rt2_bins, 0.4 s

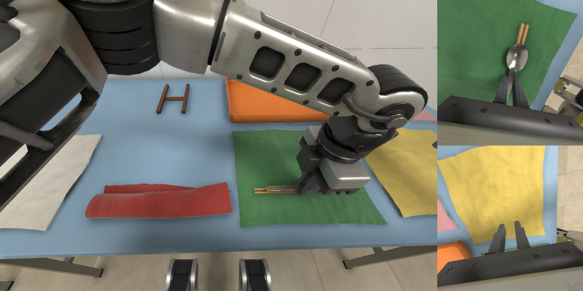R 331 -454 92, 0 0 -100, -100 -3 0, 20. L 288 -184 23, 0 0 -100, -100 -3 0, 11. Base. Head 0 49. Camera 118 0 343, 66 0 -75, 0 -100 0

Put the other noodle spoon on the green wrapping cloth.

0 128 128 128 128 128 128 209 128 128 128 128 128 128 205 128 128 128 128 128
